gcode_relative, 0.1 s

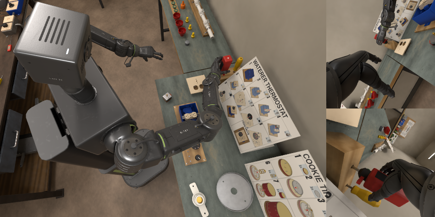R 732 -9 150, 96 -14 -26, 14 99 0, 69, tips 13 -2 105, 18 80 105, 3 80 105, -11 81 102, -23 80 90. L 422 257 180, 46 6 -89, -71 63 -32, 81, tips 13 10 103, 20 -86 105, 5 -90 105, -8 -34 55, -18 -33 50. Base. Camera 134 -340 953, 18 36 -92, 83 -56 -6

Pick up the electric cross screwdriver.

T1 G91 G1 X0.3 Y-0.2 Z-0.1 A0.0 B0.0 C-1.5 S69.2
T2 G91 G1 X0.0 Y0.0 Z0.0 A0.0 B0.0 C0.0 S80.5
